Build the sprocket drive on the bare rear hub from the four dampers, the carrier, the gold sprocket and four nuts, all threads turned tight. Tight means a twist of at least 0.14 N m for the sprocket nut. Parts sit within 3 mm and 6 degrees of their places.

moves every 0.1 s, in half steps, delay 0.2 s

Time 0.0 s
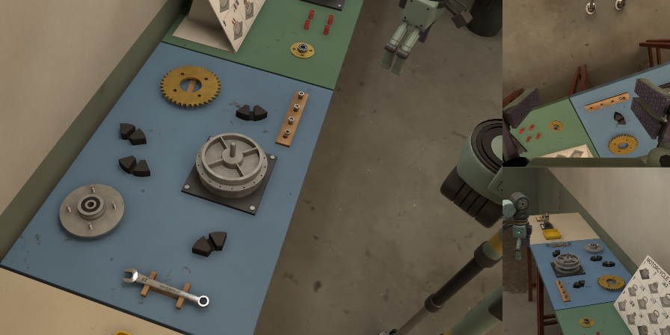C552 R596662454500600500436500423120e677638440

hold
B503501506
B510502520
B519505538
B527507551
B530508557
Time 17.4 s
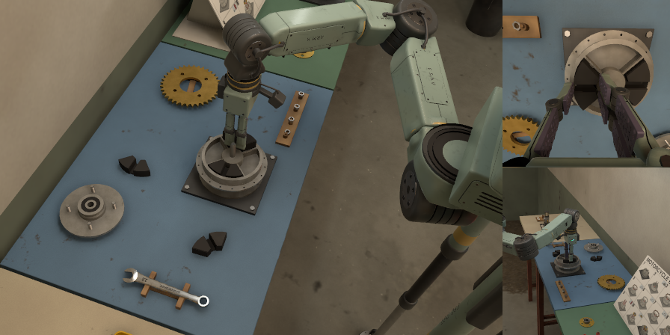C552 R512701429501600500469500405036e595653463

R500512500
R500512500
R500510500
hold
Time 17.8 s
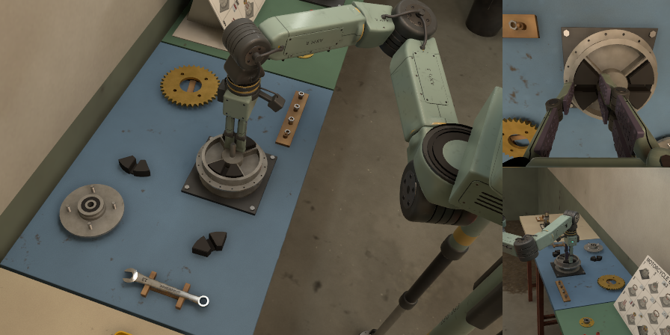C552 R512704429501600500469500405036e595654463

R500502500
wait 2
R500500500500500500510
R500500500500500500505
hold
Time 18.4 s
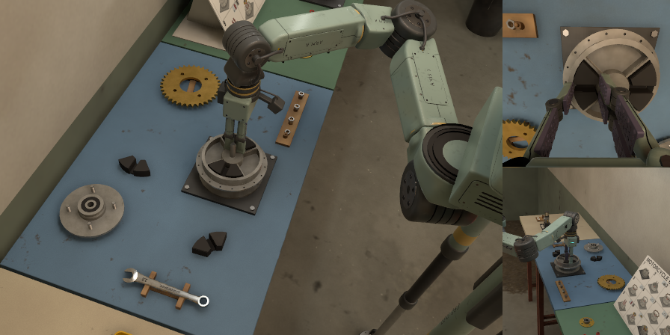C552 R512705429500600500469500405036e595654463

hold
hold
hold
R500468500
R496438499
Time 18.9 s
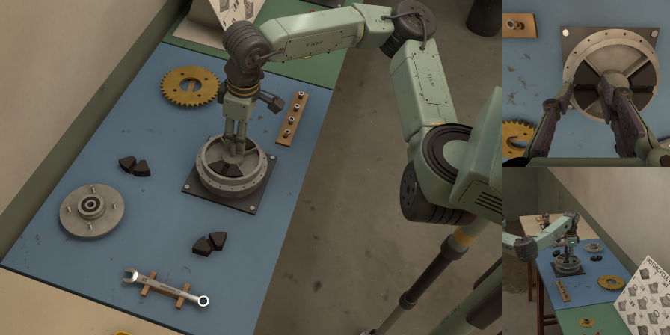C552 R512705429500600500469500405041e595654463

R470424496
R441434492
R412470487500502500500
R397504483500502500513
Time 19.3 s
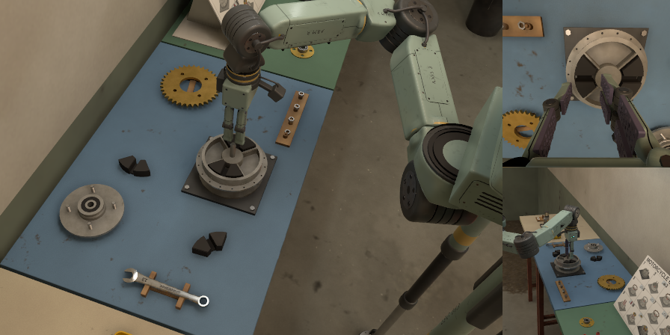C552 R509693429500600500469500405041e589648461

R392532484
R394544486501502501500
R395552484
R398554484
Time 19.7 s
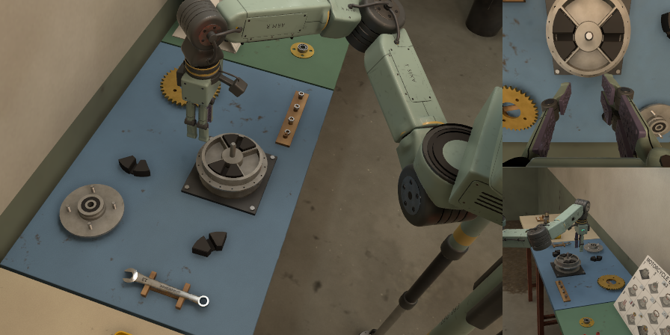C552 R488694425501600500468500405050e568648456

R398552484500502503500
R402550485
R421542487
R443530492
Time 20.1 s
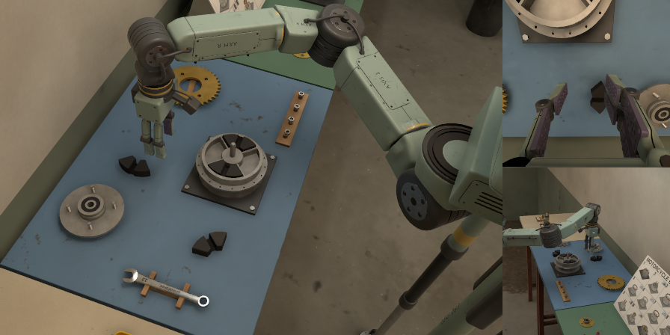C552 R467704422501600499466500406054e550654448

R470516496
R489508500
hold
hold
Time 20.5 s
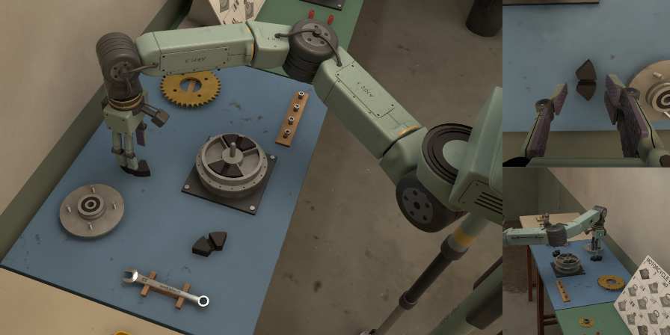C552 R457709420500600500466500406054e543656444

R497520500500502500492
R494538500500504500500
R497544500
R500532500
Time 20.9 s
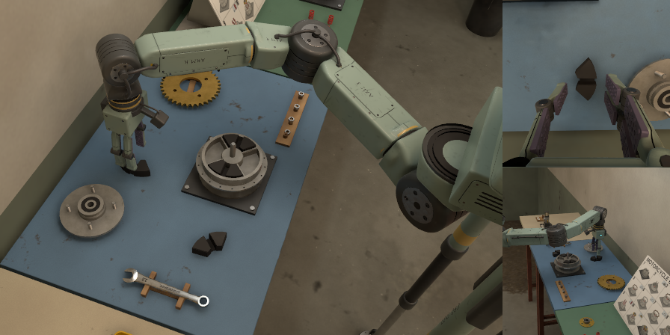C552 R456712420500600500465500406052e543658444

R500518500
hold
hold
R500500500
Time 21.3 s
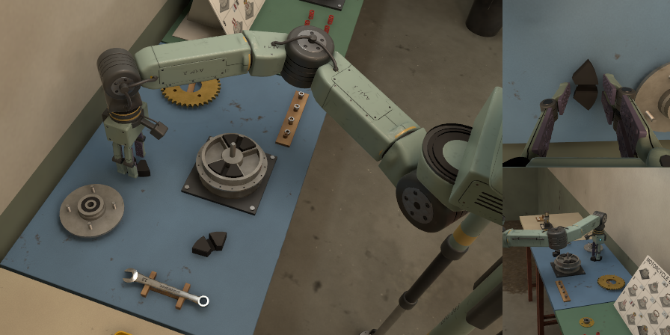C552 R456718420500600500465500406046e543660444

R500500500500500500484
hold
hold
hold
hold
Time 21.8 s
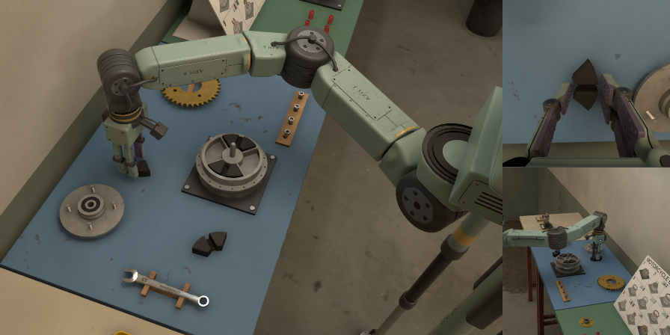C552 R456718420500600500465500406034e543660444

hold
R500500500500500500496
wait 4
R506474500500506500500
R516448501500516500500
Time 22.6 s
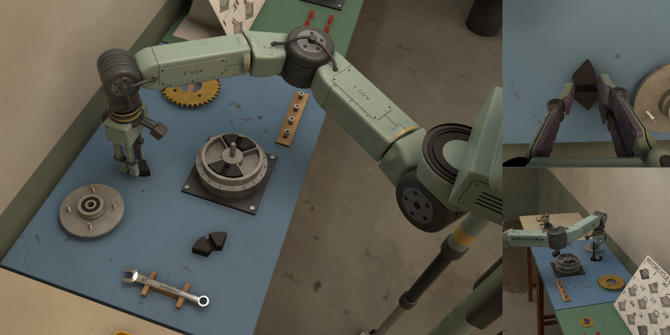C552 R456718420500600500465500406033e543660444

R540438502501540501500
R564448504500564500500
R575454503500576500500
R579454505499580499500e567454526
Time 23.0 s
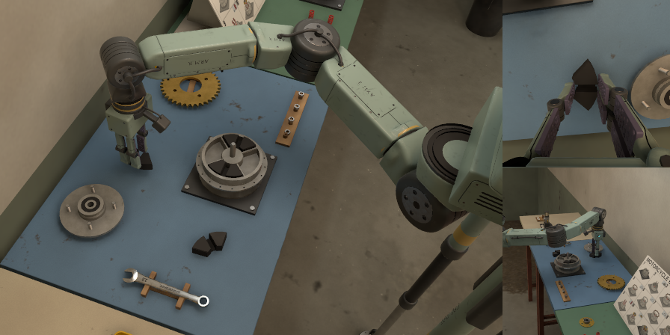C552 R461708420499600501447500415033e550654448

R579454505499582499500
R576454505499580499500
R579454505499582499500
R579456505499582499500
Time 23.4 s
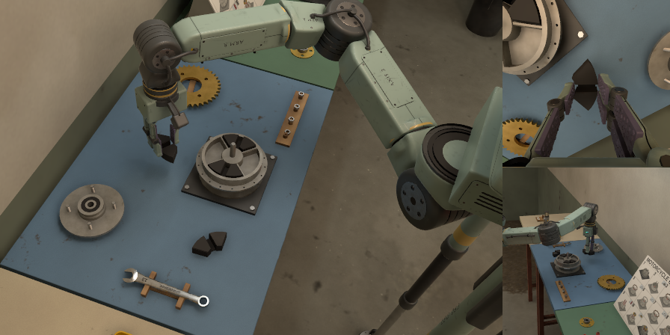C552 R477699422499600501409499458033e564644453

R578458503499580499500e568480513
R568468502499570499500e560494514
R550500504499552499500
R530530501499532499500
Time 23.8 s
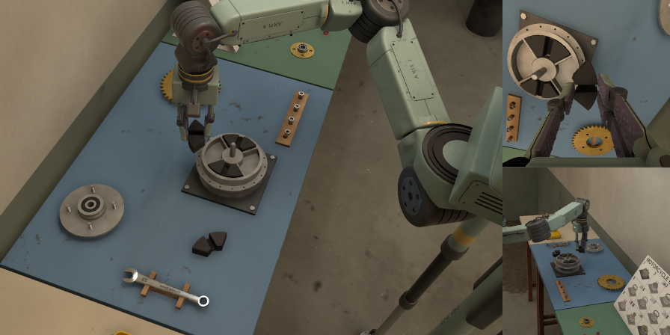C552 R494690422499600501401499513033e579639456

R514548500499516499500
R504546501
R500530500
hold
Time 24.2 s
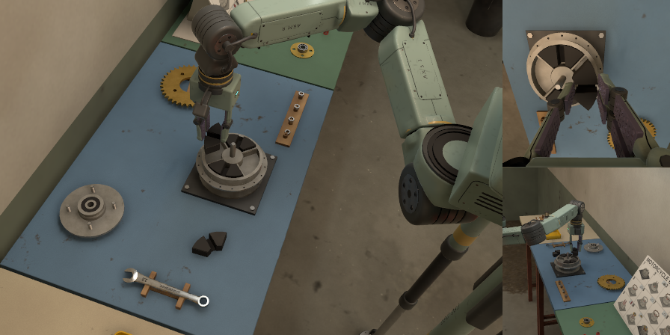C552 R499696423500600500406500533033e582641458

R500500500
hold
hold
hold
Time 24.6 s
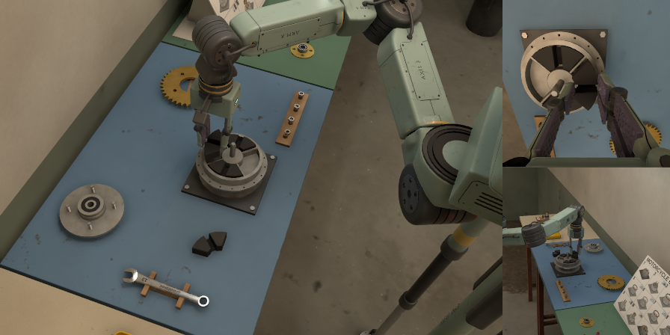C552 R499698423500600500406500533033e582642458

R500502500
R501504501
R503506500500498500500
R503506500
R503508500
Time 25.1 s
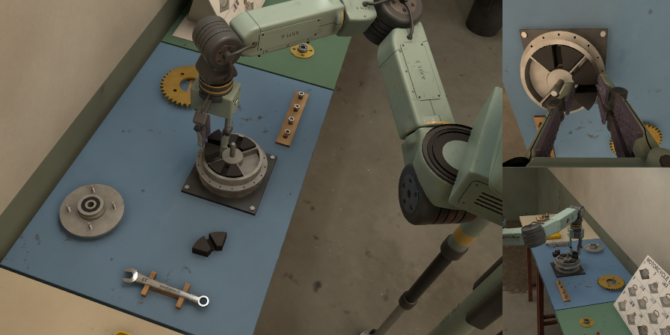C552 R499699423500600500405500533033e583642458

R500510500
R500512500
R500512500
R500510500
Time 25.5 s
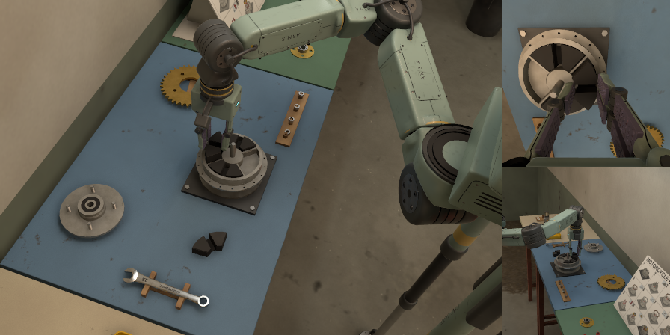C552 R500701423500600500405500532033e583643458

R500510500
R501512499
R501512499
R500508500
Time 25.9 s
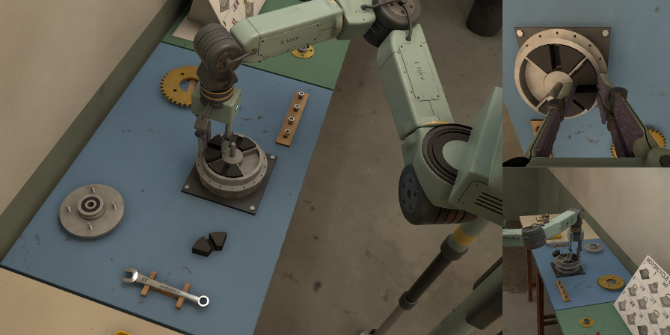C552 R500704423500600500405500532033e583644459

hold
hold
hold
R500500500500500500510
R500500500500500500504
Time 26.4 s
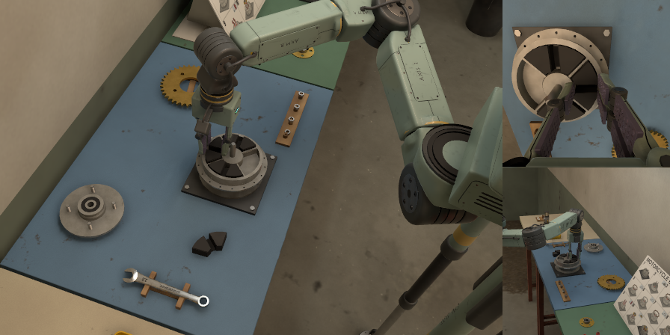C552 R500705423500600500405500532033e583645459

hold
hold
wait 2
R500472500
R501442496500502500500
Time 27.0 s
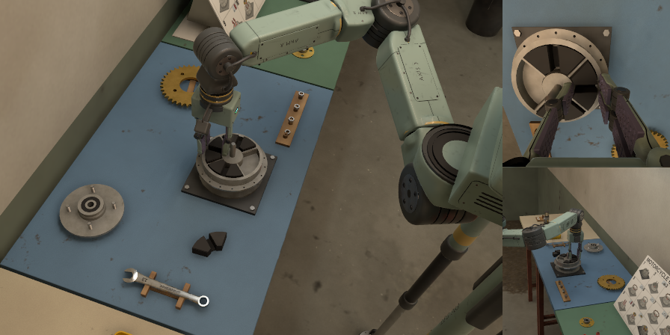C552 R500705423500600500405500532037e583645459

R501426476500510500500
R500432452500518500500e477484489
R498462425500528500500e463492489
R500498405500538500517e455492486
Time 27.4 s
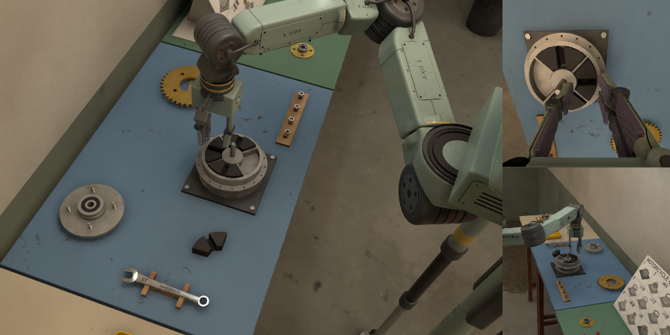C552 R500693420500600500407500536037e581639457

R500526397500542500500e445508488
R500538400500542500500e440514486
R499548401500542500500e439510482
R499550404500542500500e433522482
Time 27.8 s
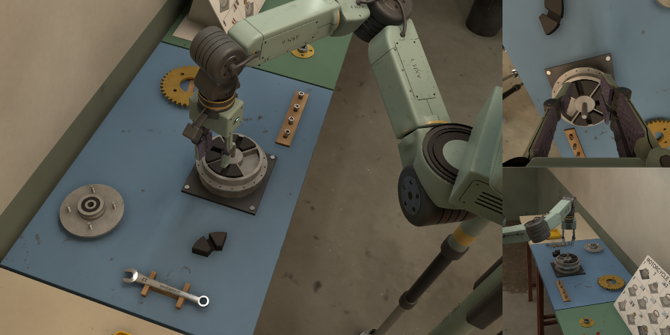C552 R500693401500600501420499559046e570640454

R499552412499540501500e436528482
R499552424499536501500
R502544441499530501500
R501528459497520500500
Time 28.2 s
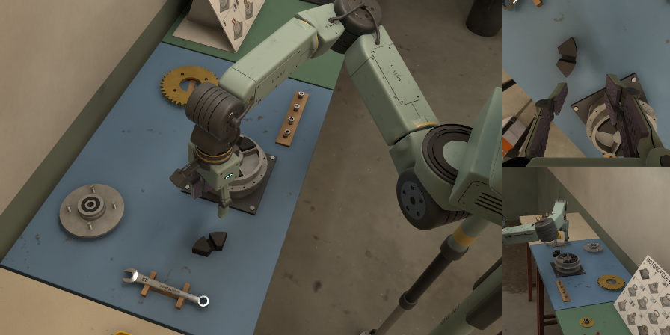C552 R500704382500600501440499580054e557643449

R501514479497510500500
R500506494500504500500
hold
hold
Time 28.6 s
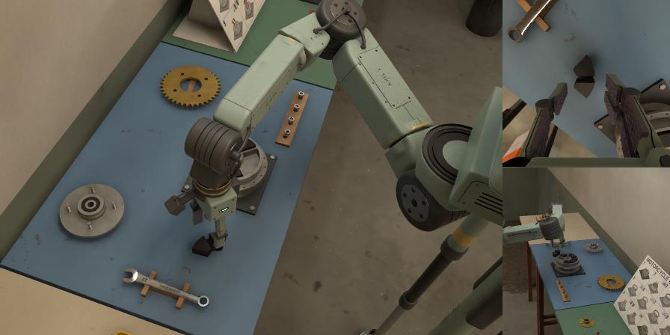C552 R500710374500600500451500587054e553643447

R499518499500500500492
R499536499
R500540497
R500532500497500500500
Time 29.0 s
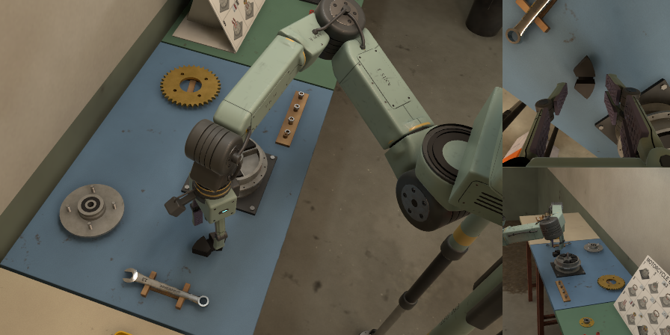C552 R500712374500600501451499587052e552645447

R500518500
hold
R500500500
hold
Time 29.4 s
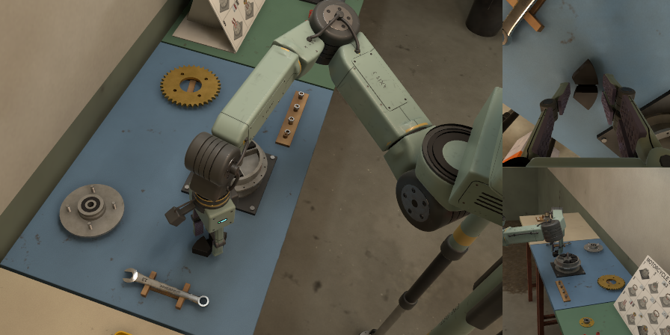C552 R500718374500600499451501587046e552647447

R500500500501500501483
hold
hold
hold
hold
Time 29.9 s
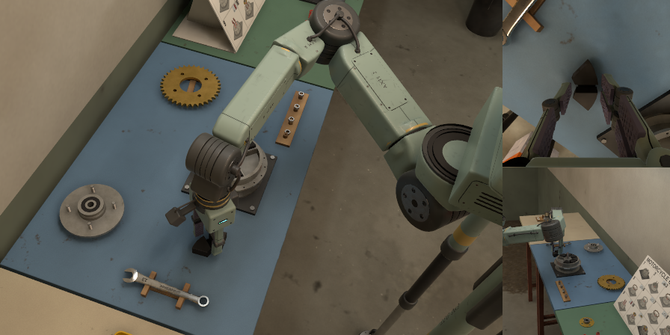C552 R500718374499600500451500587035e552647447

hold
hold
hold
R500472503499504499500
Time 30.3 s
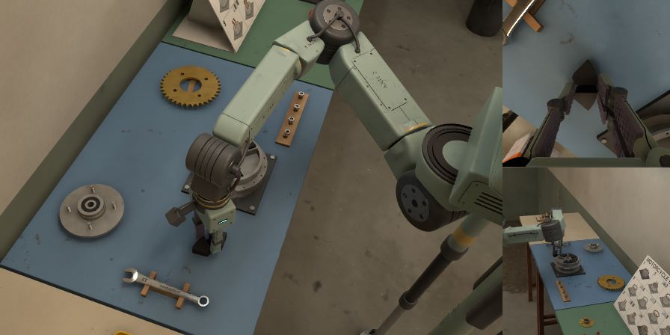C552 R500718374499600500451500587032e552647447

R503442508500514500500
R512430523500540500500e531474508
R519436538500568500500e543490519
R522446549499588499500e554486522
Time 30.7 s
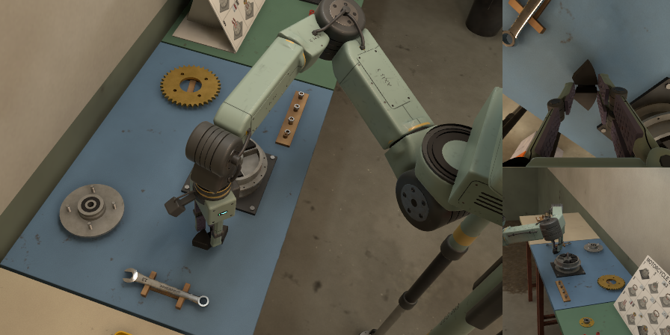C552 R501708376499600500462500593032e556643448

R523454551500592497500e550496524
R525458552501592499500e553494521
R525462555501594499500e561484518
R526466556500596500500e561492518
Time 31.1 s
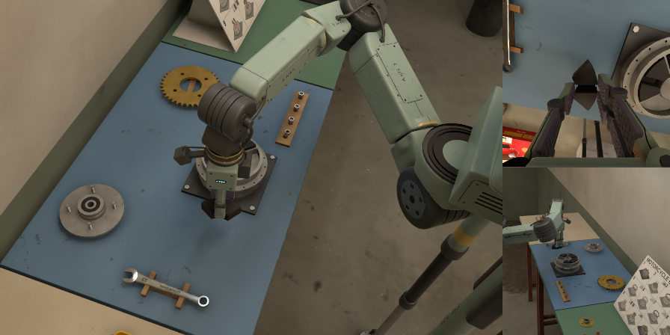C552 R506698386500600500526501597032e567642453

R526470556500594500500e561492515
R527472561500594500500e569480509
R529474562501594499500e564492509
R529474562501596499500e562496508
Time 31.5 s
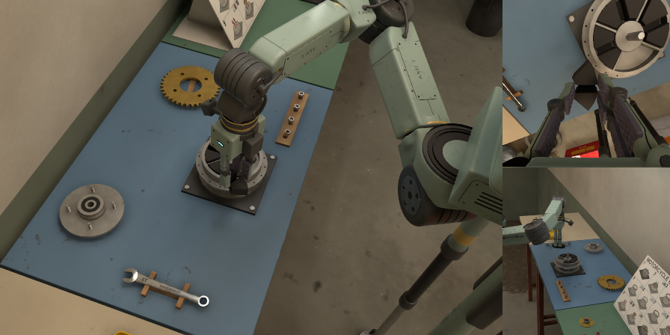C552 R511691398499600500581501559032e581638456

R527478561499592499500e566484501
R527486558500586500500e558496504
R525498552500578500500e548512508
R517526539501558499500e534516508
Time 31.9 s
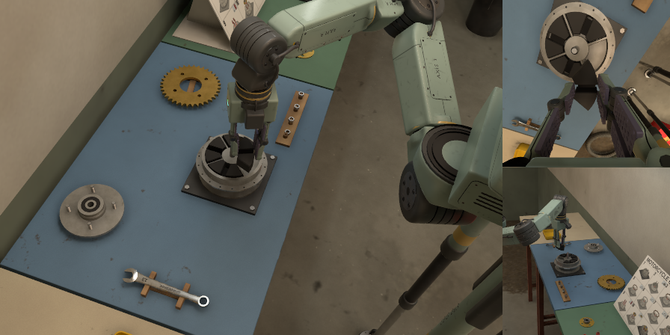C552 R517687411499600500600501497032e594637457

R510548521500532497500
R504554507500514500500
R501548501
R500528500
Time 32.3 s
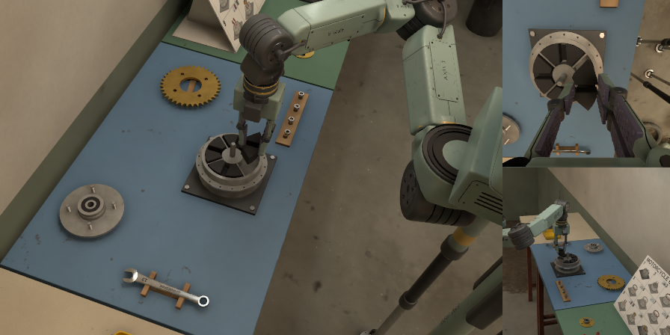C552 R520695416500600500595500468032e599641459

hold
hold
hold
R500502500
R497504500
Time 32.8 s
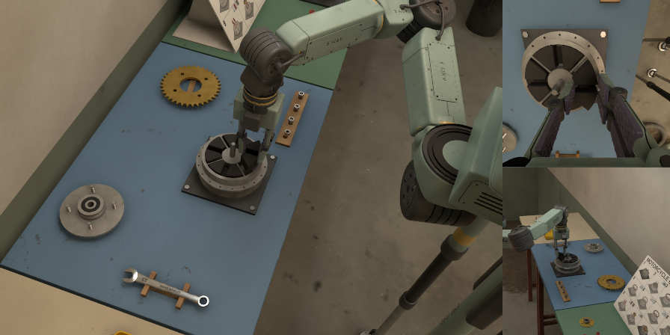C552 R520698416500600500595500468032e599642460

R497506500501498499500
R497506500
R497508500
R500510500
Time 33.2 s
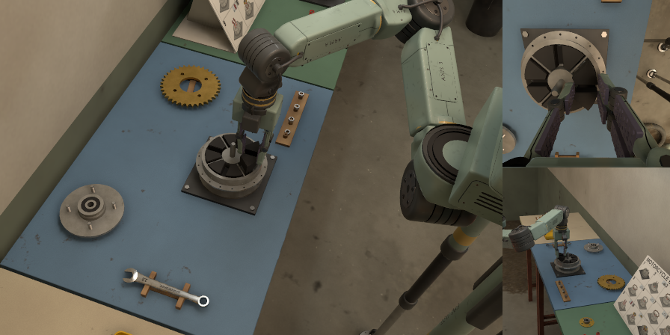C552 R519699416500600500595500469032e598642460

R500512500
R500512500
R500512500
R500512500
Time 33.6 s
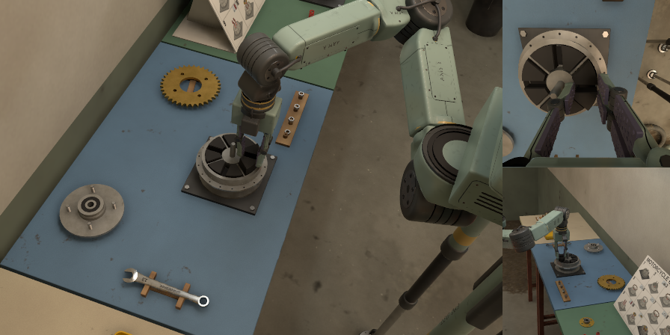C552 R519701416500600500595500469032e598643460

R500510500
R500512500
R500510500
hold
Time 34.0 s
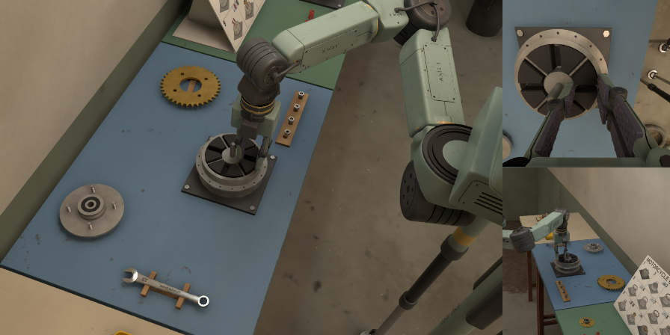C552 R519704416500600500595500469032e598644460

hold
R500502500500500500510
R500502500500500500504
hold
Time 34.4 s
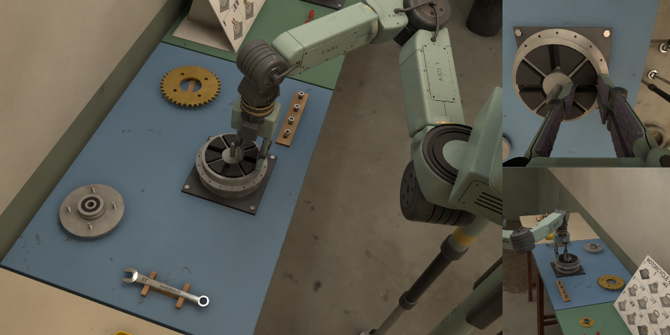C552 R519704416500600500595500469034e598644460

hold
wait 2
R499468501
R494436500
R470424490500504500500e469466486
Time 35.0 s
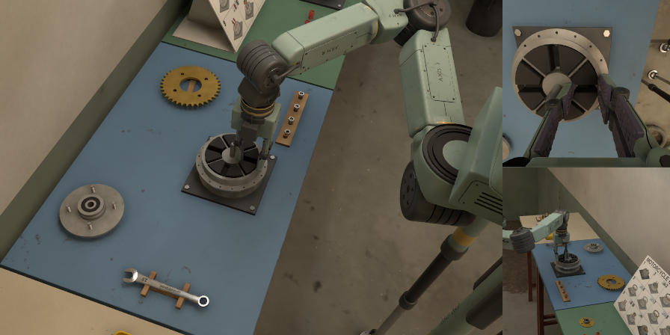C552 R519704416500600500595500469036e598643460

R442436479500508500500e435468484
R412464470500510500500
R395490467500512500534
R389510464500512500500
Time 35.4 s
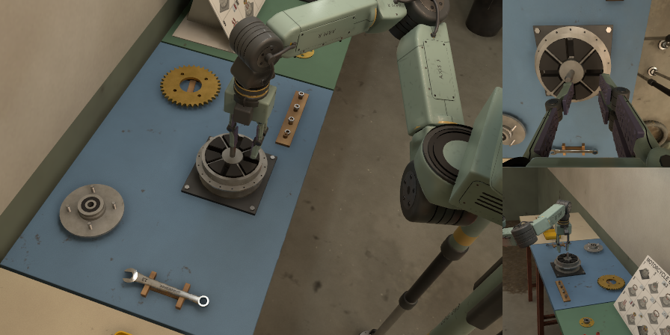C552 R511690414500600500594500465036e587637457

R388520463500512500500
R389526464501512501500
R394530466501512501500
R392532464500512503500e399528457
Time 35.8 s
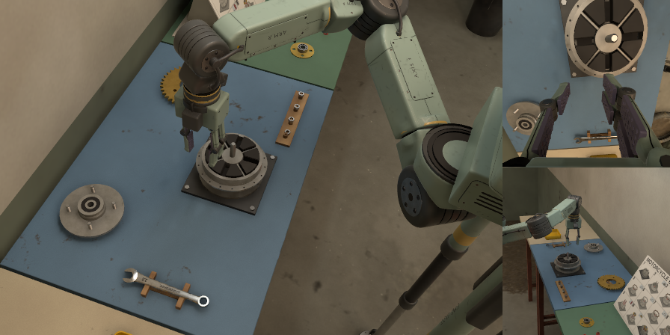C552 R488692406501600500591499458055e564636449

R394532466500512503500e406530453
R391532466500512503500
R394532466500512503500
R394532466500512503500
